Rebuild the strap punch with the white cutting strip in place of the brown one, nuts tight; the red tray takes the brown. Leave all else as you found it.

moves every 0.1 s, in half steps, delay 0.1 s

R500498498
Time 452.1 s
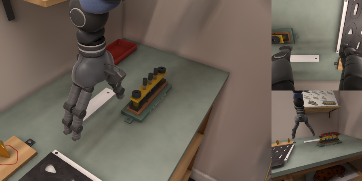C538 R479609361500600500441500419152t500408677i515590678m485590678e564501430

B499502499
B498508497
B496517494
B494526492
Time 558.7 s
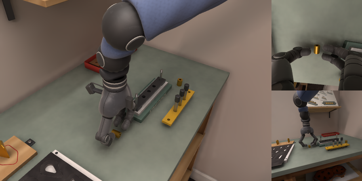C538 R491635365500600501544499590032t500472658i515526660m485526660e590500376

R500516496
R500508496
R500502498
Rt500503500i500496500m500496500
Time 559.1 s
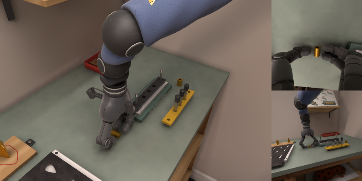C538 R491638365500600501544499590032t500472658i515526660m485526660e589502377

Rt500504500i500495500m500495500
hold
Rt500503500i500495500m500495500
Rt500503500i500495500m500495500
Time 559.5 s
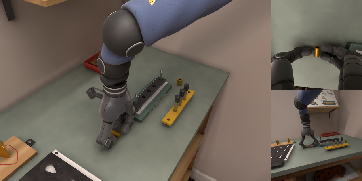C538 R491638365500600501544499590024t500475658i515522660m485522660e589502378

hold
Rt500503500i500495500m500496500
Rt500503500i500495500m500496500
Rt500504500m500496500
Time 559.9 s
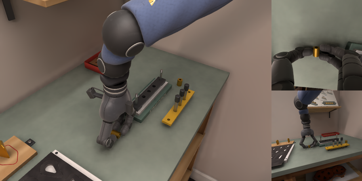C538 R491638365500600501544499590017t500478658i515517660m485517660e589502378

Rt500499500i500500499m500500499
Rt500501499i500499499m500499499
Rt500502499
Rt500503499i500497499m500497499
R500494496
R500490496
R498484498t500503499
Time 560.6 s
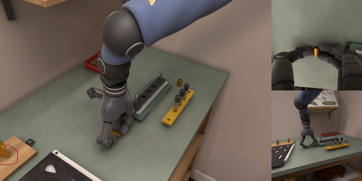C538 R491638365500600501544499590015t500479658i515516660m485516659e589502377

R498478498
R498468498m500498500
R500460498t500502500i500498500
R500458498
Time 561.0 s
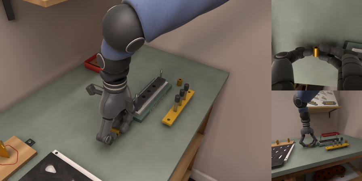C538 R491634365500600501544499590015t500479658i515516660m485516660e590500376

R498458496t500502499
R498458496t500503499i500498499
R498460498t500504498i500496498m500496498
R500476498e503488490
